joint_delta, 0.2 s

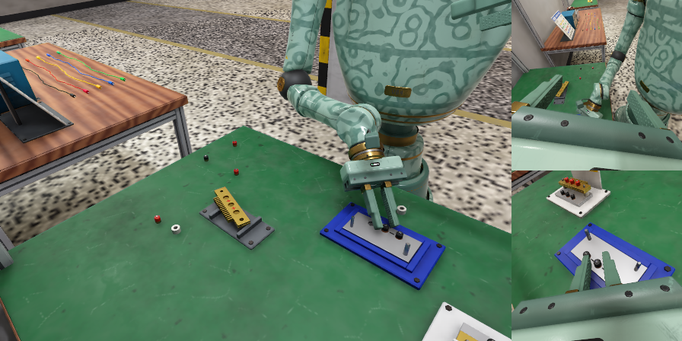R joints 19 9 -51 97 9 -52 -143, 476 54 37, 68 48 -55, 58 -82 0, 20. L joints 55 49 -33 117 -81 89 -91, 376 107 375, -22 -89 -40, -88 35 -30, 110. Torso joints 341. Camera 977 81 489, -70 -42 -58, -48 88 -6

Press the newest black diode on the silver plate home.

R497496508515511482493500
